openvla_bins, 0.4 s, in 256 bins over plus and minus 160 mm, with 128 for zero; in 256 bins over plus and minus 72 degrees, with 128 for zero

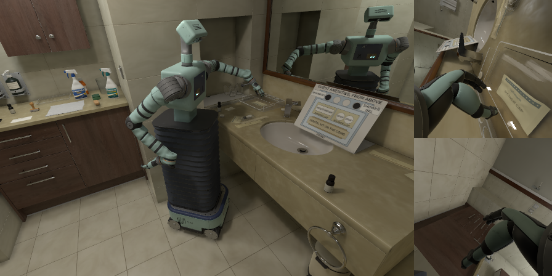R -372 160 1359, -45 -9 89, -80 48 -36, 81, tips 13 -10 103, 18 89 104, 3 90 105. L 449 -365 1772, 45 67 59, -48 -38 79, 44, tips 13 -11 105, 18 -68 105, 3 -68 105. Base. Camera 1028, -6 -86 -50

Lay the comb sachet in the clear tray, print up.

128 128 128 128 128 128 255 128 128 128 128 128 128 128 128 128 128 126 129 129 128 126 140 128 128 128 128 128 128 128 128 128 128 128 128
